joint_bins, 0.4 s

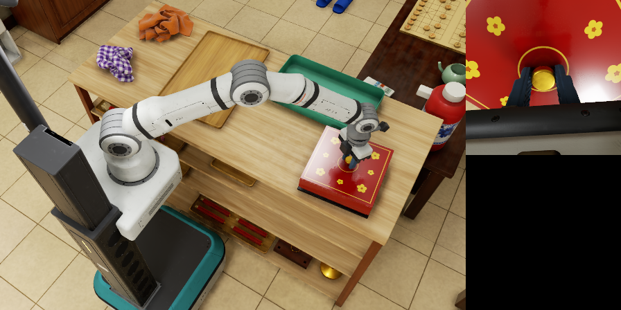R joints 55 59 64 0 57 -21, 458 -569 95, -1 0 -100, -55 -83 1, 29. Torso joints 546. Base. Camera -400 -681 1314, 46 31 -83, 52 -85 -2

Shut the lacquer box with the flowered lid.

128 131 128 128 125 128 1 128 128 128 128
